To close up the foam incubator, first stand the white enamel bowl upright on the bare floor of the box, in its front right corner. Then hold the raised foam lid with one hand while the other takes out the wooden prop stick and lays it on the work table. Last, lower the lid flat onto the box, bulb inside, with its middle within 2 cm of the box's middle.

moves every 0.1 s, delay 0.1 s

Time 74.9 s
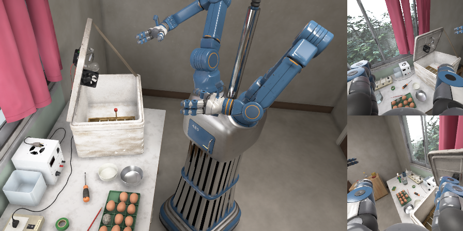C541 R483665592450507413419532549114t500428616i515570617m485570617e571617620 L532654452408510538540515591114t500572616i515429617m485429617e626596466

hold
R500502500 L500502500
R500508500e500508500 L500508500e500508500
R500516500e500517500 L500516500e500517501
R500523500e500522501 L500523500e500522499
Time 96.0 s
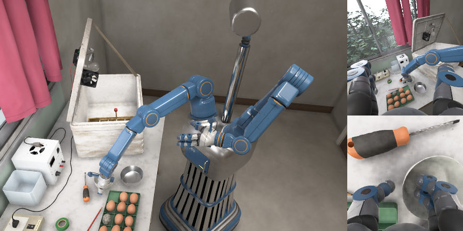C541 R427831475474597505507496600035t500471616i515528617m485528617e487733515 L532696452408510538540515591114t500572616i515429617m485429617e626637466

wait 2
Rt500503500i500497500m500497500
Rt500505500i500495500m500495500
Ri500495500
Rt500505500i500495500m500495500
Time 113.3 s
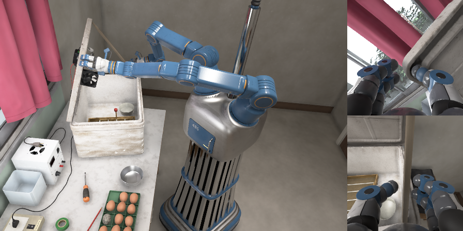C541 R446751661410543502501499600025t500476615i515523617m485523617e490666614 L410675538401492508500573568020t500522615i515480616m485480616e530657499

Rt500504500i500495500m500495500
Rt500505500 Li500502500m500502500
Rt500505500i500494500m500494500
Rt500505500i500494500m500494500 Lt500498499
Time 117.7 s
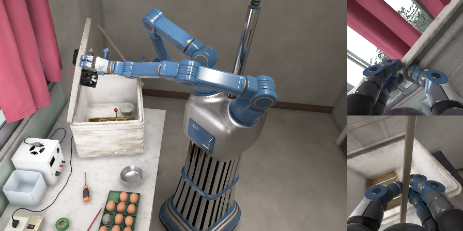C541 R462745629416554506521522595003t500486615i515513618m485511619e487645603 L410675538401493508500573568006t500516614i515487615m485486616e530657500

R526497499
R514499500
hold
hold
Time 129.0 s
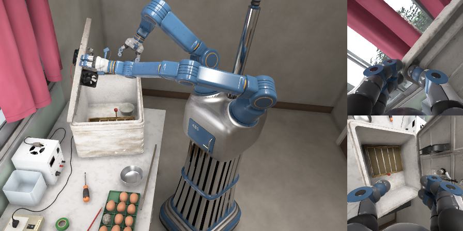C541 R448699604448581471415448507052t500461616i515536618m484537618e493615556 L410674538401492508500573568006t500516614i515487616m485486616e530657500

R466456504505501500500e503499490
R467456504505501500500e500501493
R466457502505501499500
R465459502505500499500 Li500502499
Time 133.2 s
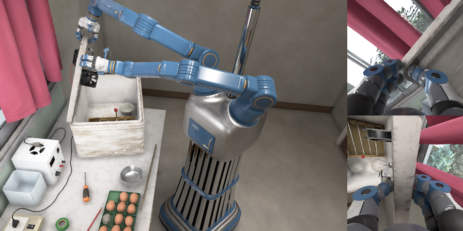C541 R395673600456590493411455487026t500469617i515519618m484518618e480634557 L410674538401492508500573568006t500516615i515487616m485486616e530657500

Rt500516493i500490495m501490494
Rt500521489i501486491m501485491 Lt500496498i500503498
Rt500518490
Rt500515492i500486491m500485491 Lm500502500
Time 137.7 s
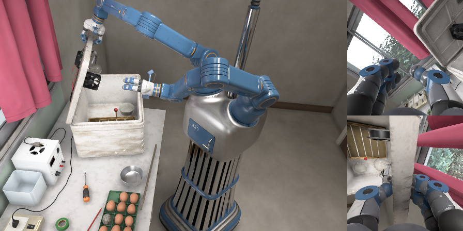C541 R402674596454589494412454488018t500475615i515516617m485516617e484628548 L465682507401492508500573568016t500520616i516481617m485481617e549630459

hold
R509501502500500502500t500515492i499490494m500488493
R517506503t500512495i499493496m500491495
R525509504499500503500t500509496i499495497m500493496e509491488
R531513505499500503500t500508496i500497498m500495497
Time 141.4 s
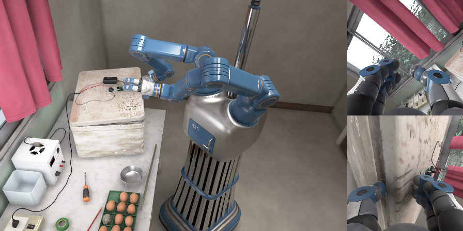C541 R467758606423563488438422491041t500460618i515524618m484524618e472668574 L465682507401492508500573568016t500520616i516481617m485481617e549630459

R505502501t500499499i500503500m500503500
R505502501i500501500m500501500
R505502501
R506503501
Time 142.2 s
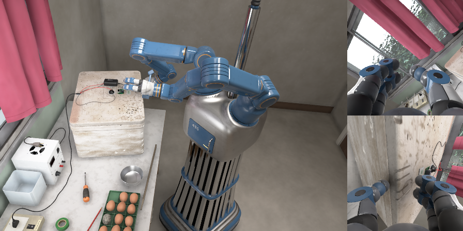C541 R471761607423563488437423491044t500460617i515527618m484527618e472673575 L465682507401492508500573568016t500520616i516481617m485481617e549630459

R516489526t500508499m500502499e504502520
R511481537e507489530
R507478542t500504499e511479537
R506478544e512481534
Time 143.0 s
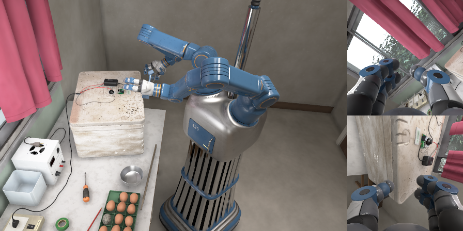C541 R480746637423563489437423491038t500468616i515530618m484529617e480664599 L465682507401492508500573568016t500520616i516481617m485481617e549630459

R502494511
hold
hold
R500500500
hold
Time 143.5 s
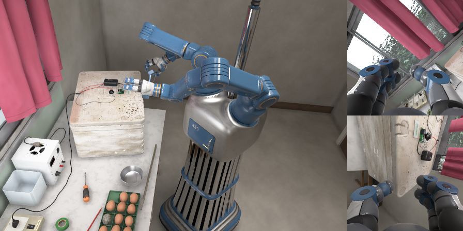C541 R481744641424563488437423491038t500469616i515530618m484529617e482662602 L465682507401492508500573568016t500520616i516481617m485481617e549630459

R499501500
R499502500
hold
hold
hold
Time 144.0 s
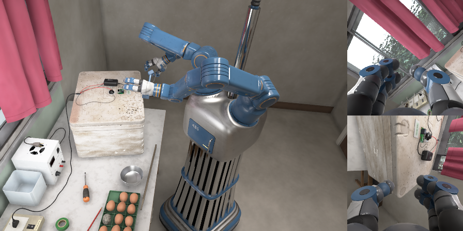C541 R481745641424563488437423491038t500469616i515530618m484529617e482663602 L465682507401492508500573568016t500520616i516481617m485481617e549630459

hold
hold
hold
hold
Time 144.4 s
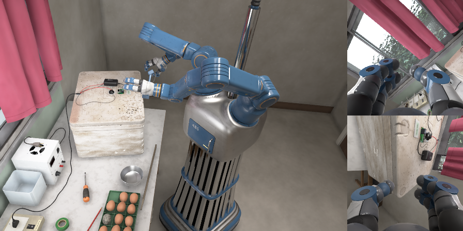C541 R481745641424563489437423491038t500469616i515530618m484529617e482663602 L465682507401492508500573568016t500520616i516481617m485481617e549630459

hold
hold
hold
hold
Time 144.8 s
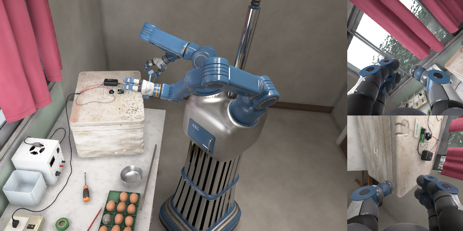C541 R481745641424563489437423491038t500469616i515530618m484529617e482663602 L465682507401492508500573568016t500520616i516481617m485481617e549630459

done
